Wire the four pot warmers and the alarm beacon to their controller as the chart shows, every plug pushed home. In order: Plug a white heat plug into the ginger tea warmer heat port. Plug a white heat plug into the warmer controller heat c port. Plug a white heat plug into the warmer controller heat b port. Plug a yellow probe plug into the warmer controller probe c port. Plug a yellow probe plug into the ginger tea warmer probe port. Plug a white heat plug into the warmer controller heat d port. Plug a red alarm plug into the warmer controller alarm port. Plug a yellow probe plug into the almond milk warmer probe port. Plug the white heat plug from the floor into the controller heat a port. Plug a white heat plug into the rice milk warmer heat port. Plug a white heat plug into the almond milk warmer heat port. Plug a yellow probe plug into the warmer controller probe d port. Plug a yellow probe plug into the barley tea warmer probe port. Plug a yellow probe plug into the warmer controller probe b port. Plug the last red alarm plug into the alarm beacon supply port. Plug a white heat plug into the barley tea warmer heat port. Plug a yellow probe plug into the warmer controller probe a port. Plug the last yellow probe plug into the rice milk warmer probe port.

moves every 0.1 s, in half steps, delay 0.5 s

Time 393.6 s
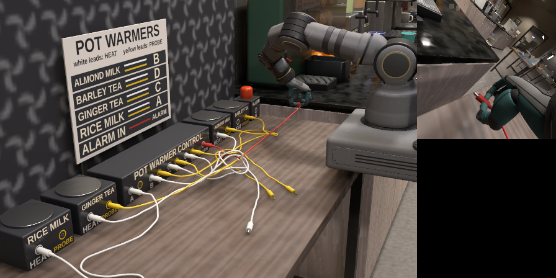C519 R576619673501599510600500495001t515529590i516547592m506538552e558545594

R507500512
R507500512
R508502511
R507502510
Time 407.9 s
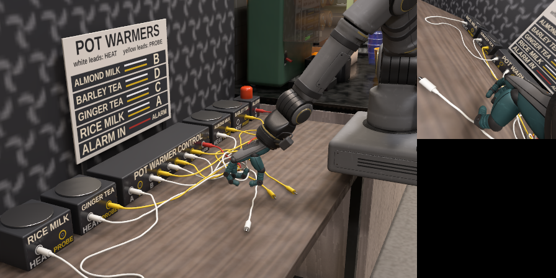C519 R517621511498599490402500522012t514522590i514557591m506536562e592514510

hold
hold
hold
hold
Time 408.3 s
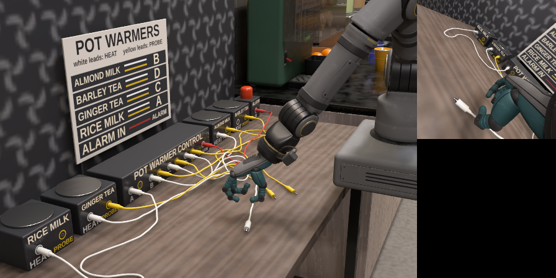C519 R516621495498600490402500522012t514522590i514557591m506536562e592513496

hold
R502510492
R506524481500502500500
R508540473500504500500
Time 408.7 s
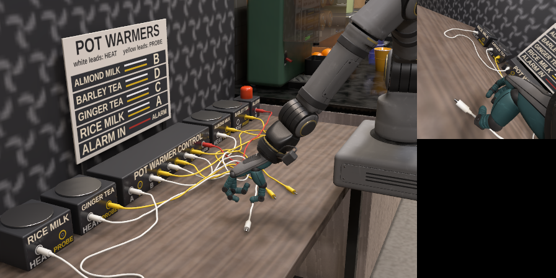C519 R516621496498599490402500522012t514522590i514557591m506536562e592514496

R508546477
R504544486498502501500
R503536496
R500524500
R499514503
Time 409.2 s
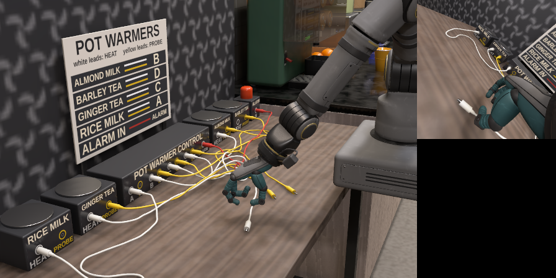C519 R516624493498599490402500522012t514522590i514557591m506536562e592517492

R499506503
hold
hold
Rt501504500i501495500
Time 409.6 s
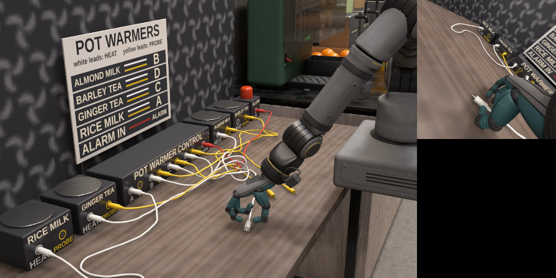C519 R517632491498599490403500524012t514522590i514557591m506536562e591523488

hold
Ri500495500
Rt500502500i500495500
Rt500502500i500495500
Ri501495500
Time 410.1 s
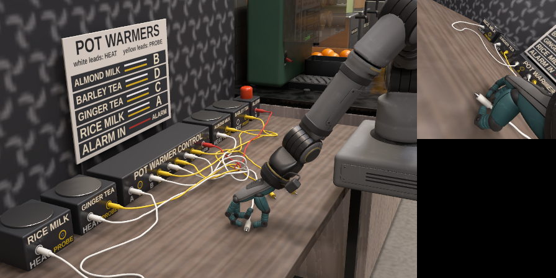C519 R517633491497599490403500524011t514523590i515556591m506536562e590524488

Rt500499500i500499500
Rt500500499i500498498
Rt501503498i501496497m500500498
Rt501506498i501495497m500500497
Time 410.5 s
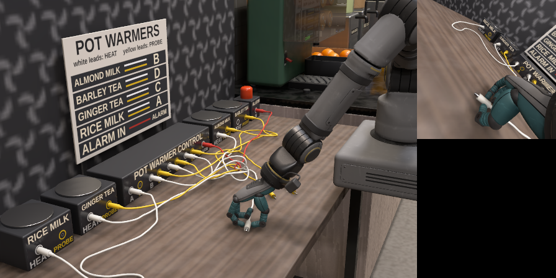C519 R517633491497599490403500524004t515526590i515549592m506536562e590523488

hold
Rt501506498i501495498m500500497
Rt500506498m500500497
Ri501494498
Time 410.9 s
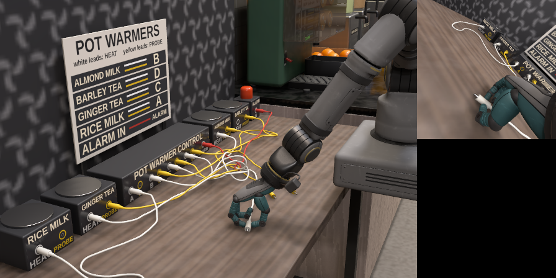C519 R517633491498599490403500524004t515526590i515548591m506536562e590523488

Rm500500497
hold
R499496503t501510496i502490495
R501488502t502515492i503486491m500501499
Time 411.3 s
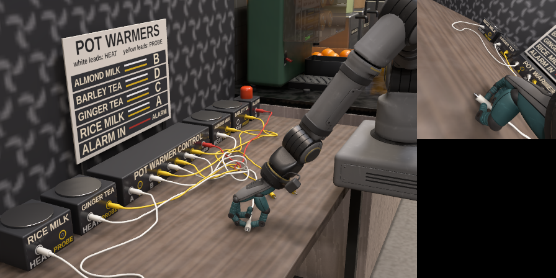C519 R517633491497599490403500524002t515527590i516547591m506536558e590523488

R498472505t502516491i503485489m500501499
R493454513500502500500t502517491i503484489m500501498
R489442535500514500500
R489440567500534500500
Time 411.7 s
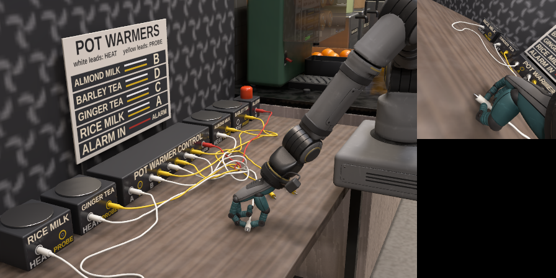C519 R517633491498599490403500524001t515528590i516547592m506536555e590523488

R491448596500552500500
R494458615500558500500
R498470626500558500500
R503476635500556500500
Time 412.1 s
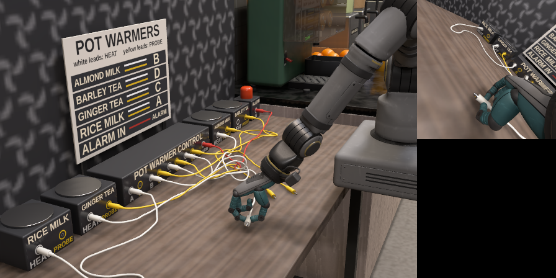C519 R516627492497599490403500525001t515528590i515547592m506537553e592518491

R507482639502552499500
R510486640502550499500
R513488641502548499500
R515492642500546500500
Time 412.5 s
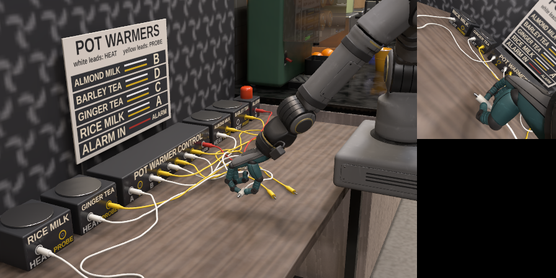C519 R515618512494599491418500557001t515528590i515547592m506537553e594515493

R518494643500544500500
R518494643501542502500
R520496642503542501500
R522498642502540499500
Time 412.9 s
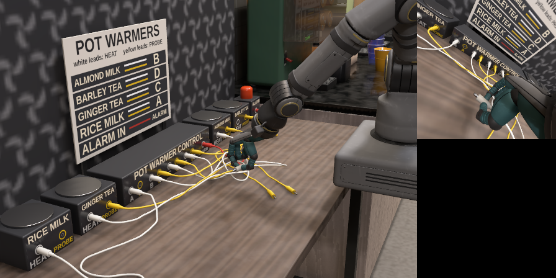C519 R516615538492599493441500580001t515528590i515547592m506537553e589515496

R525500643500540500500
R525500643500540500500
R527502642500538500500
R529504641502538499500
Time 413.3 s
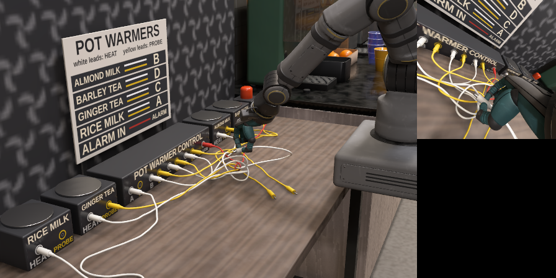C519 R519614564490599496465500594001t515528590i515547592m506537553e579515504

R531506642502538499500
R533508641503538501500
R537510639501538502500
R540514637501540502500
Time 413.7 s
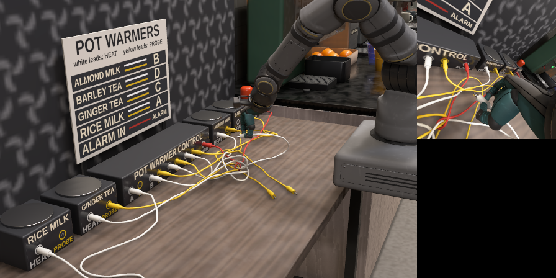C519 R523614588489599498487501599001t515528590i515547592m506537553e568517516

R545518630500540500500
R550526618500542500500
R549528590501538502500
R542526552503530501500
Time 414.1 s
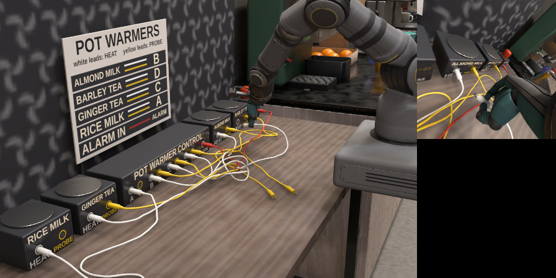C519 R530616617490599501515500599001t515528590i515547592m506537553e559523532

R528518521503518501500
R515508506
hold
hold
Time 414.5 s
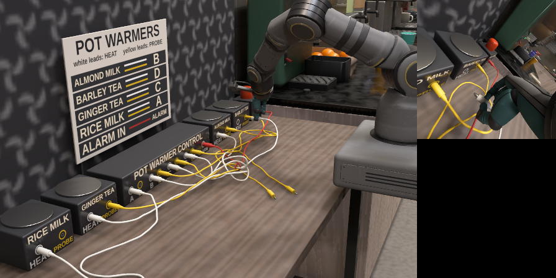C519 R538619637490599503537501593001t515528590i515547592m506537553e554533548

hold
hold
R500500500
R499500498
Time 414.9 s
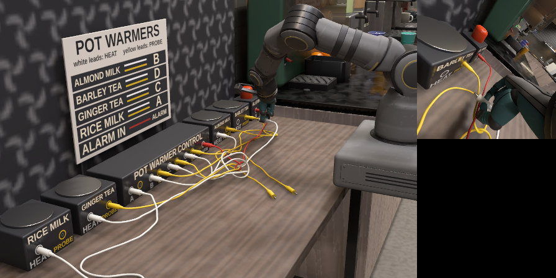C519 R542622642490599505547500588001t515528590i515547592m506537553e553536550

hold
R502500499
hold
hold
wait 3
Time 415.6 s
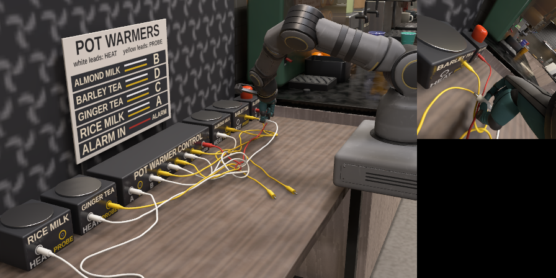C519 R542623642490599505547500588001t515528590i515547592m506537553e553536549

hold
R490504507
R480508513
R468512520
R460514524
R455516526501498502500
R455514526502498504500
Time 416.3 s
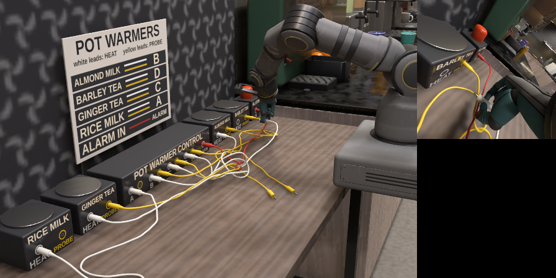C519 R542623642490599505547500588001t515528590i515547592m506537553e553537549

R460508524
R468504520
R476502515
R482500510
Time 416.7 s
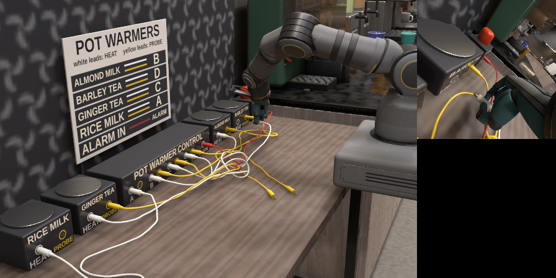C519 R534626646490599505547500588001t515528590i515547592m506537553e552543553

R489500506
R491498505
hold
R495498503
